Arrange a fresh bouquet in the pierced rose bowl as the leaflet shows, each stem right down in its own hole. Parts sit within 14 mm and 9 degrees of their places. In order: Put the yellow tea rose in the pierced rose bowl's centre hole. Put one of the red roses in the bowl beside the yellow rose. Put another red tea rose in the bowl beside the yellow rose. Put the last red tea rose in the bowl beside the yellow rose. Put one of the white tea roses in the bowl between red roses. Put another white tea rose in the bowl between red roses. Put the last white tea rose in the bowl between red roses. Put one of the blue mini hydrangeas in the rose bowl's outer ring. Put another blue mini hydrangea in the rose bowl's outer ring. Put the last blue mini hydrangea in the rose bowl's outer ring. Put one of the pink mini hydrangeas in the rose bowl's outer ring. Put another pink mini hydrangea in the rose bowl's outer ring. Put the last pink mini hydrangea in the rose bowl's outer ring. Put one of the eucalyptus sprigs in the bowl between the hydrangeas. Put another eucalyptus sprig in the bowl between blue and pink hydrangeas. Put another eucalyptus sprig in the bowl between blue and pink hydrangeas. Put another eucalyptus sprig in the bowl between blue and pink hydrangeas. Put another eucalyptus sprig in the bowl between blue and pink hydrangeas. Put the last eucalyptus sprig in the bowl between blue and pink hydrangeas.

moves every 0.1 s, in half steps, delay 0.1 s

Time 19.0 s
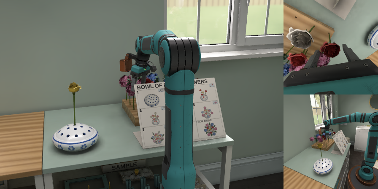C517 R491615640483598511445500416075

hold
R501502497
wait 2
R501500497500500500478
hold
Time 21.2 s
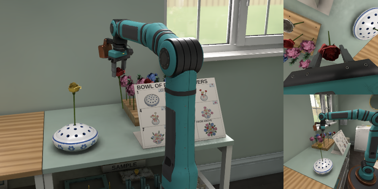C517 R463590625493599512437505422056

R380486435498512491500
R379486434499514490500
R380488435499514490500
R380488433498514491500
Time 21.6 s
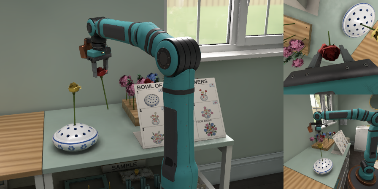C517 R442588614500599512431509428056

R381488433497512491500
R382488434497512491500
R382488432498512490500
R382490433498514490500
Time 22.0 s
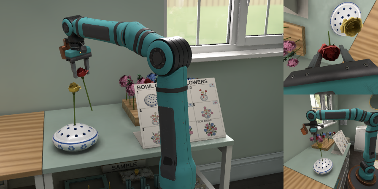C517 R422586603507599510427512433056

R384496432498514490500
R387502435498514490500
R401514440498510493500
R424526448498508493500
